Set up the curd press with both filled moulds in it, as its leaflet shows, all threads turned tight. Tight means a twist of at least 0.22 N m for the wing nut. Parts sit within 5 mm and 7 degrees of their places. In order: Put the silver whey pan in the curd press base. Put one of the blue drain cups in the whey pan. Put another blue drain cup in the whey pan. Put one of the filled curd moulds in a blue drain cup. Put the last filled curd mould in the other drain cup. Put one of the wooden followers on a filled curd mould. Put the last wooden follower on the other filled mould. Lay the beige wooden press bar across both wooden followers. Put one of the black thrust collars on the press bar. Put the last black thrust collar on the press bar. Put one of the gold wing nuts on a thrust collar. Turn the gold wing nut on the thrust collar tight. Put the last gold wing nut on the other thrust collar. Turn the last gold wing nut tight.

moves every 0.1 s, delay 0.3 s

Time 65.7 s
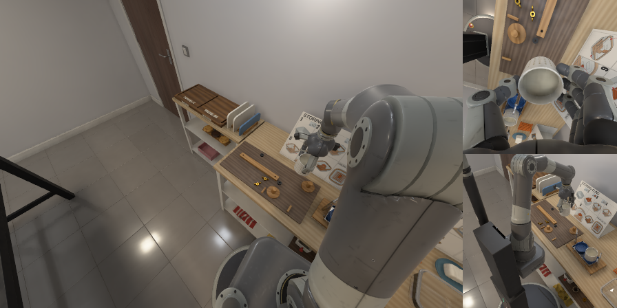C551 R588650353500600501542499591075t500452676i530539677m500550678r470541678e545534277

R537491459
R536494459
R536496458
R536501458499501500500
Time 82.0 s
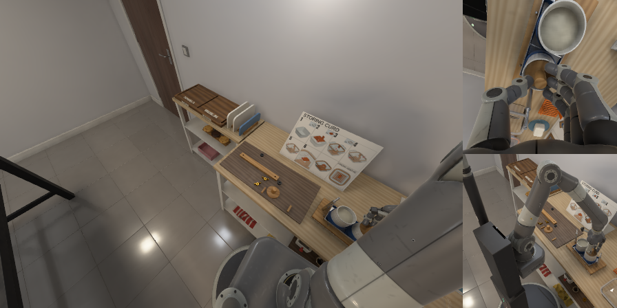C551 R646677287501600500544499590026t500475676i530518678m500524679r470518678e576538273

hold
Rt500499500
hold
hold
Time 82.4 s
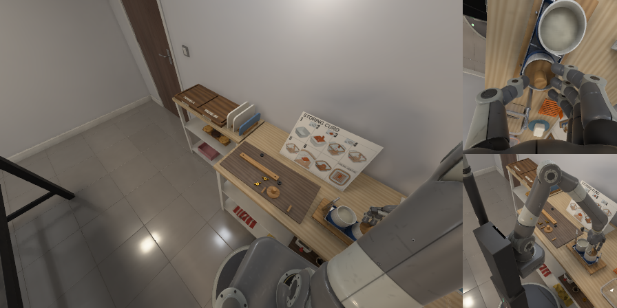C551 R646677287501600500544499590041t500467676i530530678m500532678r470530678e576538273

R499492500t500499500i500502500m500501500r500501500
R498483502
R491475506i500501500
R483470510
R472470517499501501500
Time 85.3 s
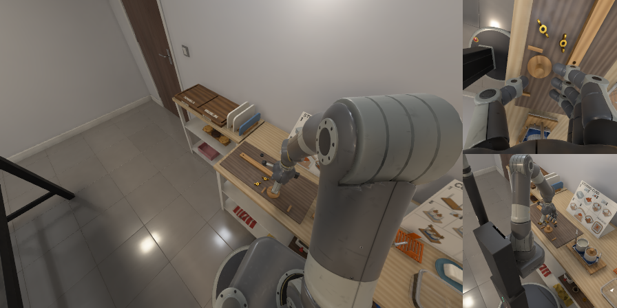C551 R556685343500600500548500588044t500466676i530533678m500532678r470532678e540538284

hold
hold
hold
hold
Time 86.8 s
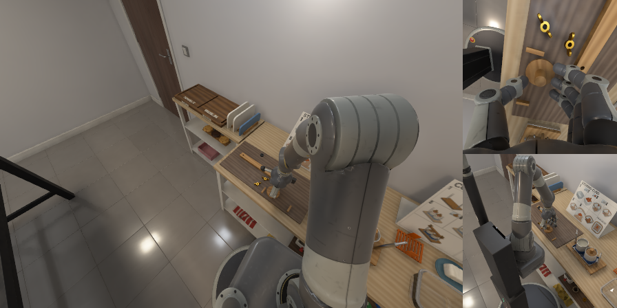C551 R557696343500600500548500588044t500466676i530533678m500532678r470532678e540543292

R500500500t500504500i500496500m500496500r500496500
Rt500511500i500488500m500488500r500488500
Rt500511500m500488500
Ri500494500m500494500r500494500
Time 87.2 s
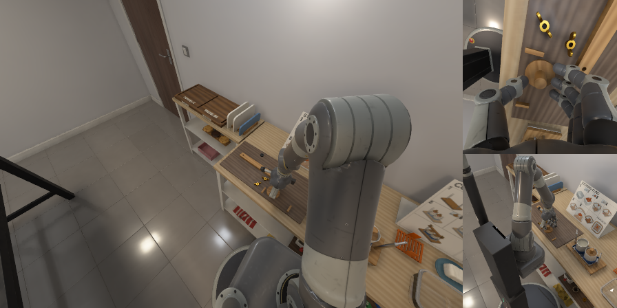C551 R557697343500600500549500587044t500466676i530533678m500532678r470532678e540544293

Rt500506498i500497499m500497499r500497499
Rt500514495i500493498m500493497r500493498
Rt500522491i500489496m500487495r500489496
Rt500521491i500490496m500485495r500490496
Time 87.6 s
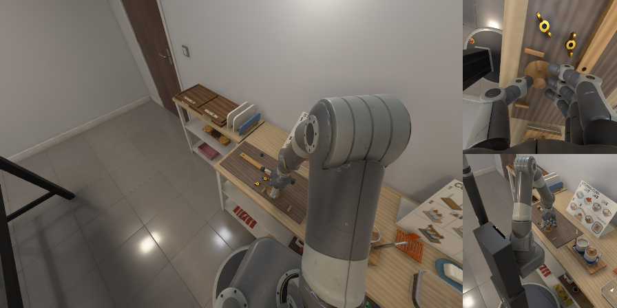C551 R556697343500600500549500587024t500475676i530522678m500522678r470522678e540544293

Rt500519492i500492497m500481494r500492497
Rt500516493i500496499m500478493r500496499
Rt500514494
Rt500513495i500500501m500478493r500500501
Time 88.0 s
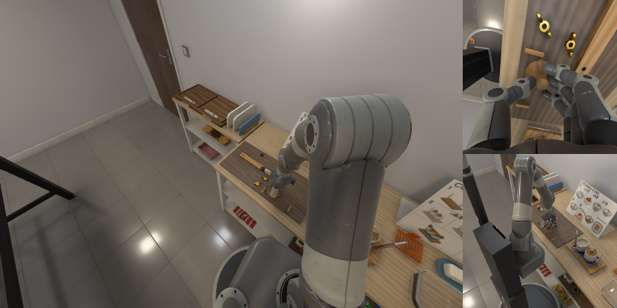C551 R556697343500600500549500587019t500483673i530513674m500525678r470512674e540544293

Rt500512496m500479494r500501501
R500500500t500510496i500502501m500480494r500502501
R501493499t500509497i500502501m500482495r500502501
R503485498t500508497i500502501m500485496r500502501
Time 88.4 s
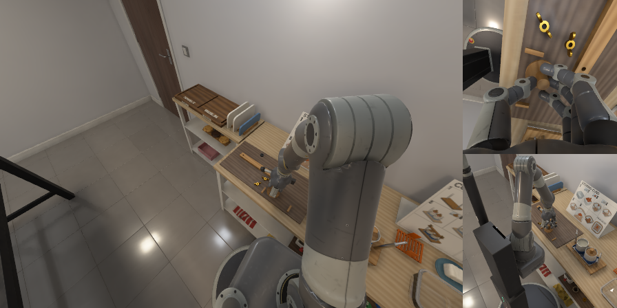C551 R556697343500600500549499587019t500483673i530509674m500526678r470508674e540544293

R509476495t500508498m500482495
R515470492t500507498i500501501m500483495r500501501
R521465489t500507498i500501501m500484495r500501501
R527462487t500506498i500502501m500487496r500502501
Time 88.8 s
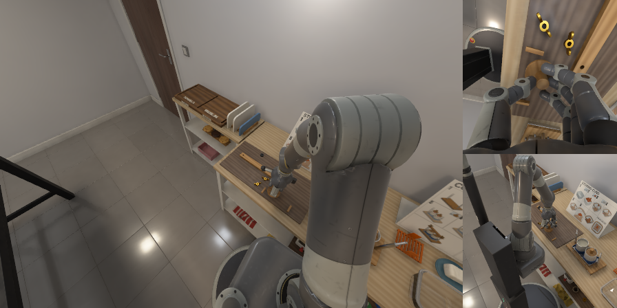C551 R557693342500600500548500587020t500482674i530511675m500525679r470511675e541540288

R530461485499501500500t500505499i500502501m500488497r500502501
R532462483t500503499i500503501m500489497r500503501
R533463483t500503499
R535465482t500502499i500502501m500490497r500502501
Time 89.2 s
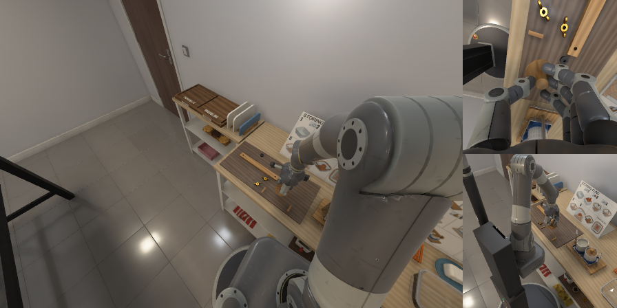C551 R566679338500600501548499588020t500481675i530512676m500524679r470512676e544534277

R536466481499501500500
R537468481i500501500m500489496r500501500
R538470481499501499500m500490497
R540472481t500505499
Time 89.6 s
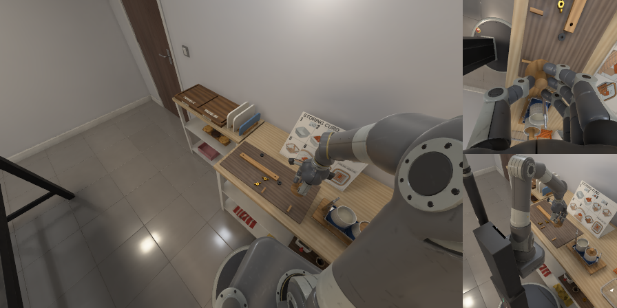C551 R580662330500600501549499587021t500479676i530515677m500523679r470514677e549529262

R541475479t500507498i500499500m500490497r500499500
R543479478500501500500t500508498m500489497
R544486478
R545495477m500490497
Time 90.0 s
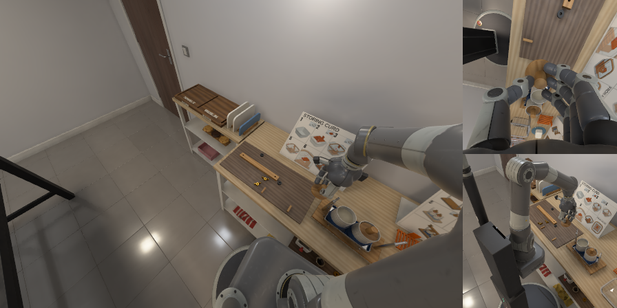C551 R597649322500600501550499586021t500478676i530516677m500522679r470515677e552527251

R542511479499501499500t500506498m500490497
R536525482t500504498i500501500m500491497r500501500e509506529
R525535487t500503499
R515540492t500503499i500502500m500492497r500502500
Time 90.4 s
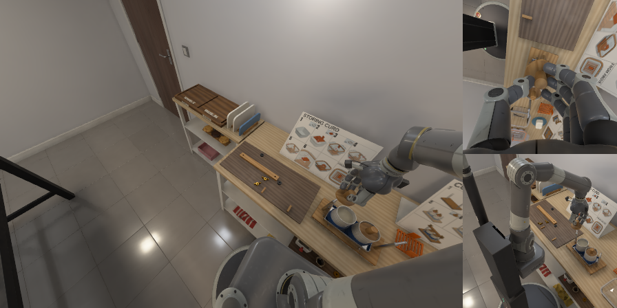C551 R616643311500600501551499586021t500479676i530515677m500523679r470514677e554527250

R508537495500501499500m500491497r500501500
R504530498t500506498i500500501m500490497
R501521500t500507498i500499500r500499500
R499513500t500508498i500498500m500489497r500498500
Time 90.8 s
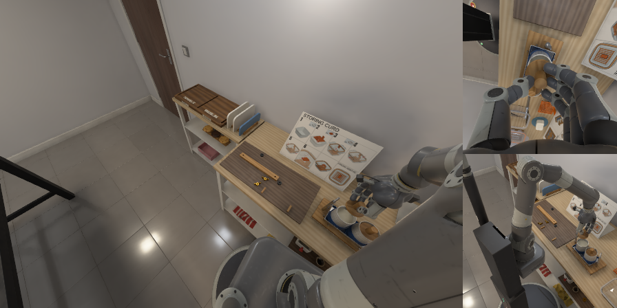C551 R628657305500600500552500586021t500478676i530516677m500522679r470515677e559530263

R499506500
Rt500506498m500491497
Rt500504498i500501500r500501500
Rt500503499i500502500m500492497r500502500
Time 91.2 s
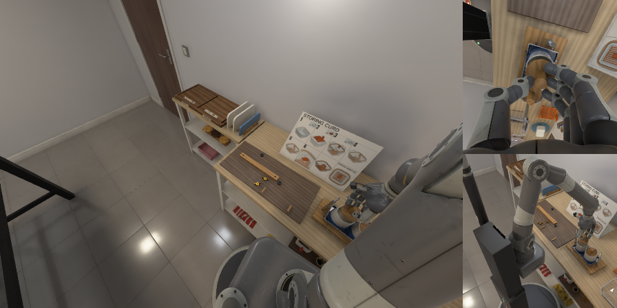C551 R629667305500600500552500585021t500478676i530515677m500522679r470515677e562533270

Rt500502499m500493498
Rt500503499
Rt500505498m500491497
Rt500508498i500499500m500490497r500499500
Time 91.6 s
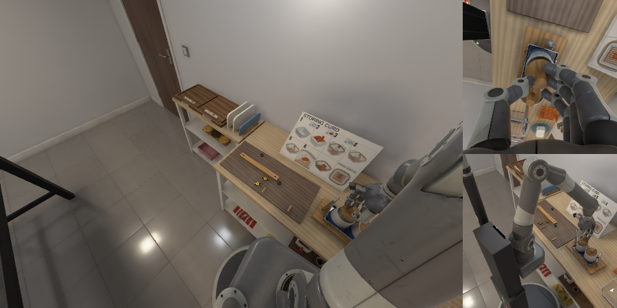C551 R629667305501600500552499585021t500478676i530515677m500522679r470515677e563533270

Ri500498500r500498500
hold
Rm500491497
R500501500t500504498i500501500m500492497r500501500
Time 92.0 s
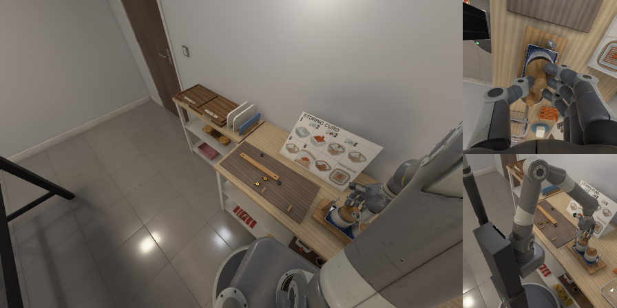C551 R629667305501600500552499585021t500479676i530515677m500523679r470515677e562533270

R500507500t500503499i500502500m500492498r500502500
R500513500t500502499m500493498
R500516500500500499500
R499516499t500504498m500491497
R499514499t500507498i500499500m500490497r500499500
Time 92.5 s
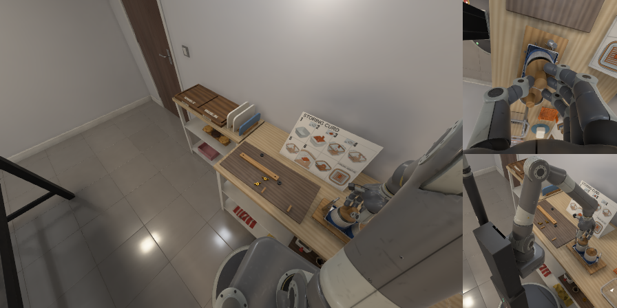C551 R629669305501600500552499585021t500478676i530516677m500523679r470515677e563533271

R500511500i500498500m500490497
R500506500t500509497i500498499r500498499
Rt500508497m500489496
Rt500507498m500491497r500499500
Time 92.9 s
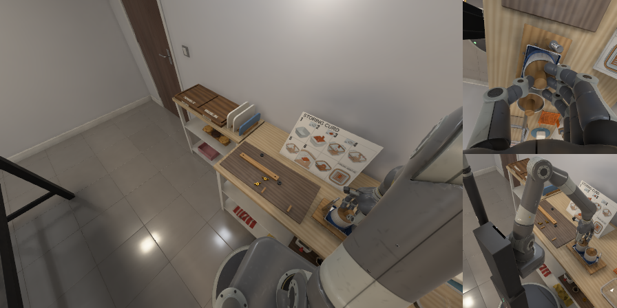C551 R628676305501600500552499585021t500478676i530516677m500522679r470516677e565535275

Rt500506498
Rt500505499m500492498
Rt500502499m500497499
Rt500499500i500501500m500501500r500501500
Rt500498500i500503500m500502500r500503500
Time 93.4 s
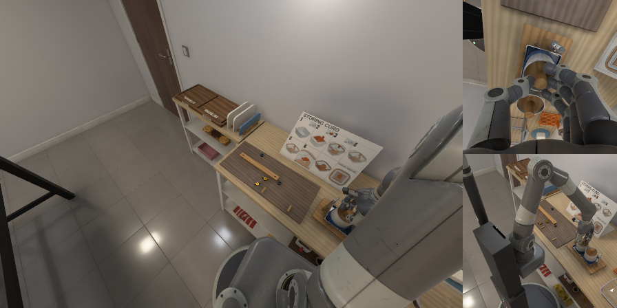C551 R628677305502600500552499585021t500479676i530514676m500523679r470514677e566536276

Rt500497500i500504500m500503500r500504500
Rt500496500i500505501m500504500r500505500
Rt500490499i500513501m500508499r500513500
Rt500491500i500512501m500506499r500512501
Ri500510501r500510501
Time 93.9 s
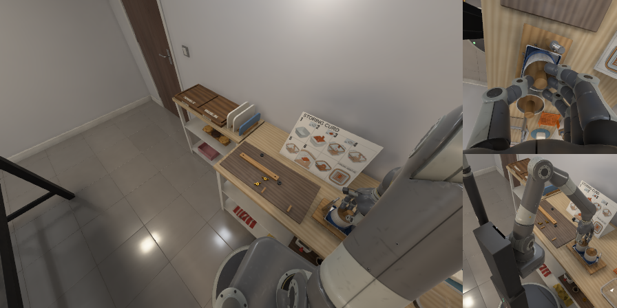C551 R628677305502600500552499585026t500476676i530517676m500526679r470517677e566536276

Rt500497500m500501500
hold
hold
hold
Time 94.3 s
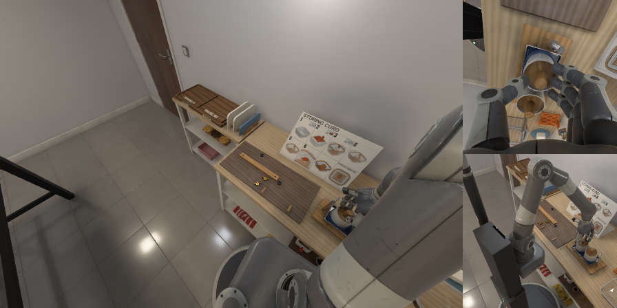C551 R628677305502600500552499585041t500467676i530530678m500532678r470529678e566536276

R500493501t500498500i500503500m500502500r500503500
R499484501
R497474503500501500500t500498500m500501500
R492468507
R484465515500502501500
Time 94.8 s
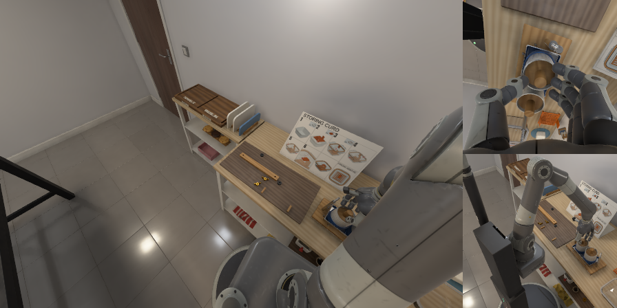C551 R628675305502600500553499585044t500466676i530532678m500533678r470532678e565536275

R476466522499502501500
R469473528499502500500
R465482533
R463490535500502501500
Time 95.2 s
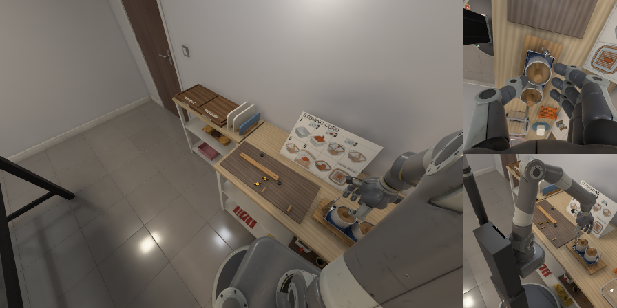C551 R623661310501600501555499584046t500464676i530534678m500533678r470533678e559531266

R462495536500502501500
R461500536
R461504535500501501500
R462507535500502501500e487506520
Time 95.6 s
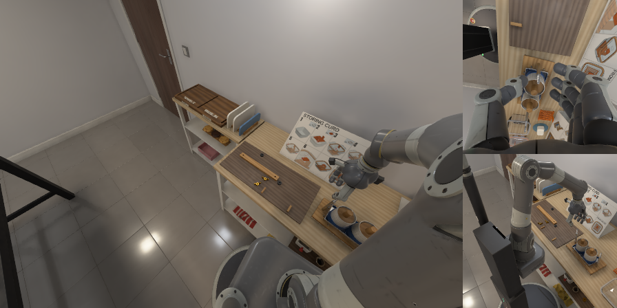C551 R608653324501600500557499582046t500464676i530534678m500533678r470533678e553529262

R463509535500502500500
R462511535501502500500
R463512534501502501500
R464514533501502501500
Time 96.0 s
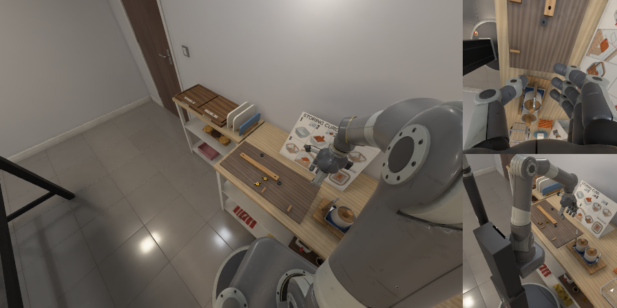C551 R591655340501600499559500581046t500464676i530534678m500533678r470533678e549531269

R464516533
R463518533501501500500
R465519533501502500500
R466521532501502500500
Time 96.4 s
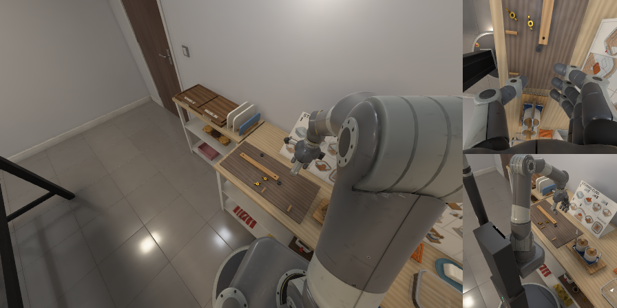C551 R575661355501600500561500579046t500464676i530534678m500533678r470533678e543535279

R467523531501502501500e482521527
R466525531501502501500
R468526530
R471528527501501500500
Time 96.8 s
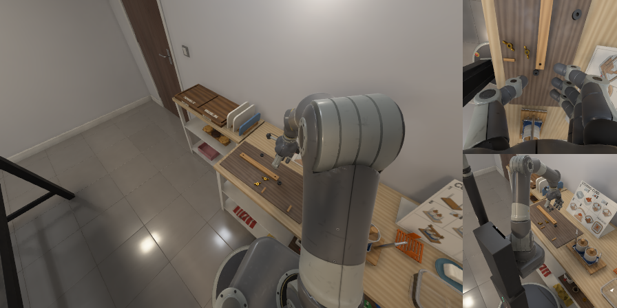C551 R559670370501600499564500577046t500464676i530534678m500533678r470533678e536543291

R476529523501502500500
R482527517
R488523512501501501500
R495517506
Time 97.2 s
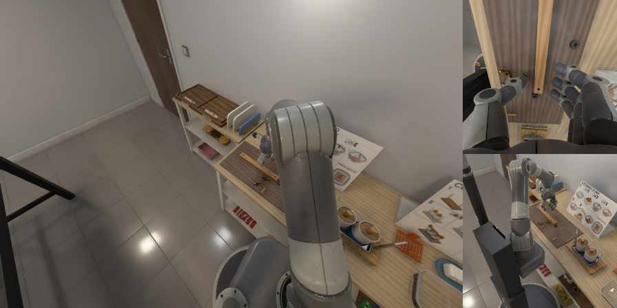C551 R545683382501600499566500576046t500464676i530534678m500533678r470533678e529554303

R499512502
R499506501
hold
hold
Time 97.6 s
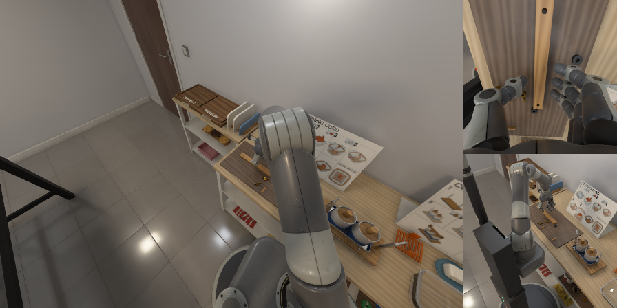C551 R541692387500600499567501575046t500464676i530534678m500533678r470533678e526562310

hold
hold
hold
hold
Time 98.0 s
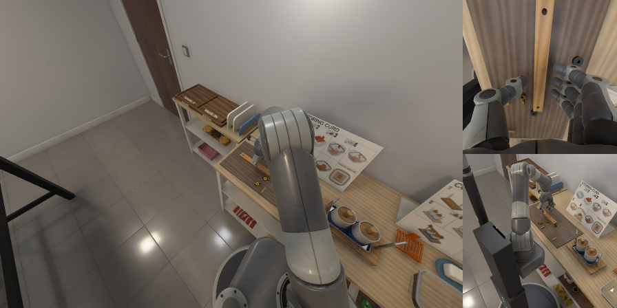C551 R540693387500600500567500575046t500464676i530534678m500533678r470533678e526563311

hold
R501507500
R501515500
R501521500500501500500
R500522500
R500517500
R500512499
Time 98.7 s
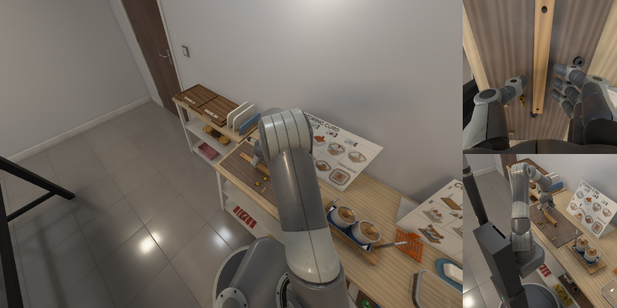C551 R541696387500600500566500575046t500464676i530534678m500533678r470533678e526565312

R500506499
hold
hold
hold
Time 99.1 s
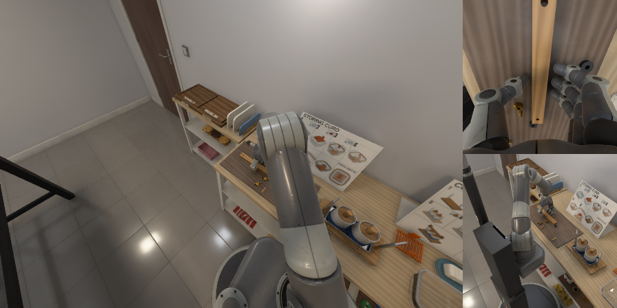C551 R541704387500600500567500574046t500464676i530534678m500533678r470533678e526569315

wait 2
Rt500508500i500492500m500491500r500492500
Rt500504499i500498500m500498500r500499500
Rt500514496i500493499m500492498r500494499
Rt500523492i500488497m500488497r500489497
Rt500524491i500487496m500486496r500486496
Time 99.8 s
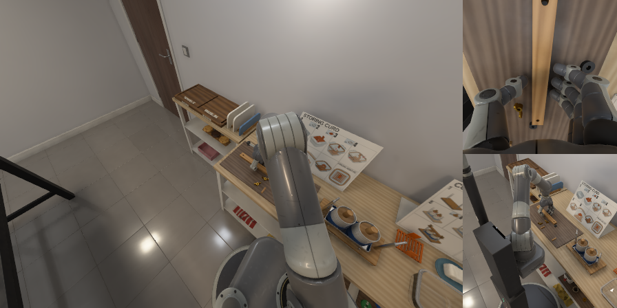C551 R541704387500600500567500574043t500466676i530532678m500532678r470532678e526569315

Rt500520493i500488497m500487497r500488497
Ri500488497m500487497r500488497
hold
hold
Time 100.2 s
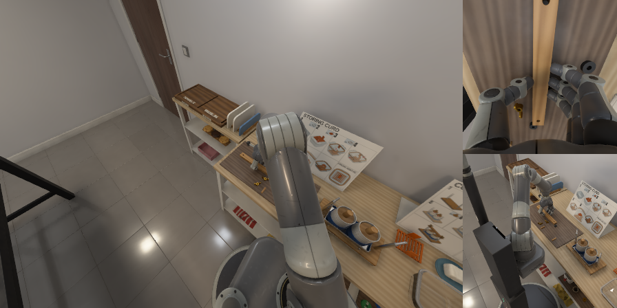C551 R540704387500600500567500574026t500476673i530526677m500526677r470526677e526569315

R501492499t500520492m500487496
R502483497
R505473490
R510468481
R515466471500500499500
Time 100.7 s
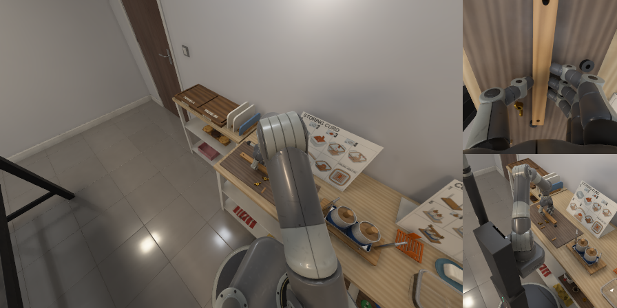C551 R541702386500600500567500574026t500476674i530526677m500526678r470526677e526568314

R519466464500501499500
R521468460
R523471458
R525473458e510472464
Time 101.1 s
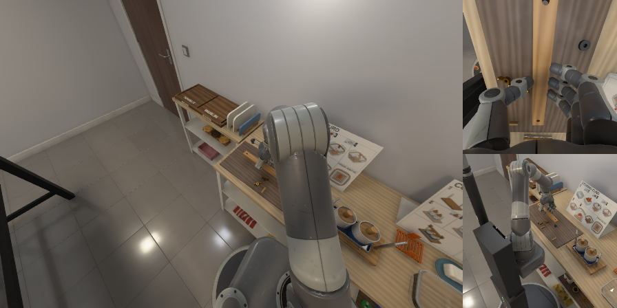C551 R546688377501600501567499574026t500476674i530526677m500526678r470526677e528557305

R525475457499501500500
R526476457
R528477457499501499500
R530478458
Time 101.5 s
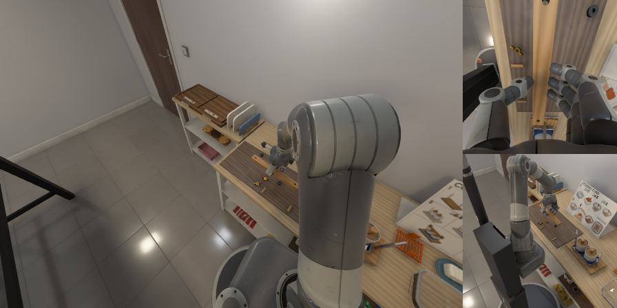C551 R556676358500600502568499573026t500476674i530526677m500526678r470526677e533542289

R531479458
R532479459
R534480460499501500500
R536481461
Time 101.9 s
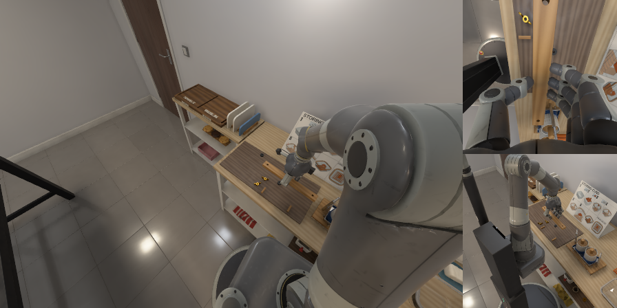C551 R568666340501600502569498573026t500476674i530526677m500526678r470526677e540532271

R537482462499501499500
R539483464
R541484465
R543484467
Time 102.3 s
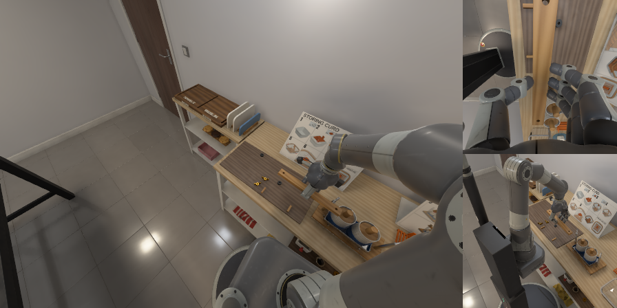C551 R583657322501600502569498572026t500476674i530526677m500526678r470526677e548527253

R544486468499501499500
R546488470
R548490472
R548494475499501499500
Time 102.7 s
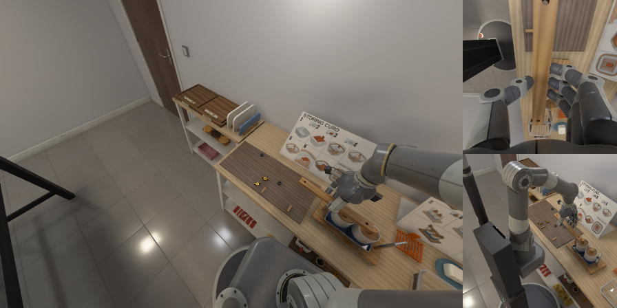C551 R601650307501600502570498572026t500476674i530526677m500526678r470526677e553526239

R545499478
R537506483
R528512488e503504534
R517513493e502504527
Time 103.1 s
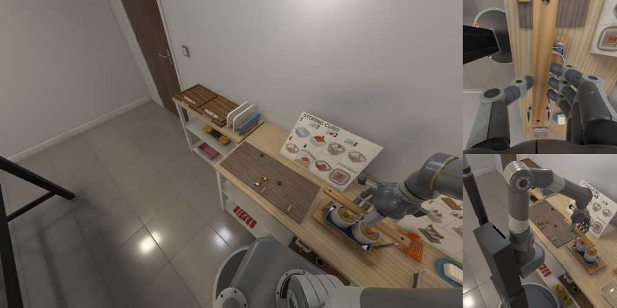C551 R621647295501600502571497571026t500476674i530526677m500526678r470526677e554526239

R507511497e501503516
R502506498e500501506
R500502499501501499500e500499500
Re499499499
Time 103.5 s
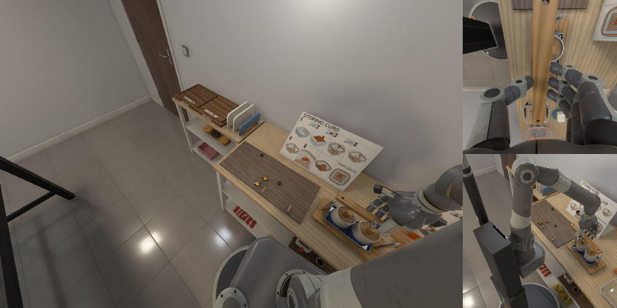C551 R631652290502600501571498571026t500476674i530526677m500526678r470526677e555527253

hold
hold
hold
hold
